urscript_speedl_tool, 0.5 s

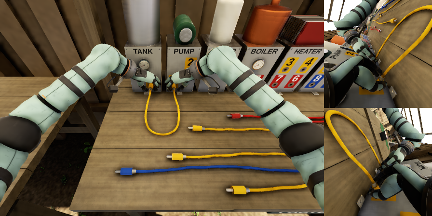R 52 346 451, -14 90 41, -99 -14 -4, 23, tips 12 22 104, 18 57 105, 4 57 105. L -46 346 448, 12 93 36, -99 13 -1, 23, tips 13 -22 104, 18 -57 105, 3 -57 105. Base. Head 0 27. Camera 392, 0 71 70, 100 0 0

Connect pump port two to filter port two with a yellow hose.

speedl(in_tool([-0.001, -0.015, -0.060, 0.07, -0.01, 0.15]), a=5) # right
rq_move(184) # right
set_thumb([0.000, 0.000, 0.000]) # right
set_index([0.000, 0.000, 0.000]) # right
set_middle([0.000, 0.000, 0.000]) # right
speedl(in_tool([0.002, -0.005, -0.053, -0.05, -0.02, -0.12]), a=5) # left
rq_move(183) # left
set_thumb([0.000, 0.000, 0.000]) # left
set_index([0.000, 0.000, 0.000]) # left
set_middle([0.000, 0.000, 0.000]) # left
set_base([0.000, 0.000, 0.000])
set_head([0.00, 0.00])
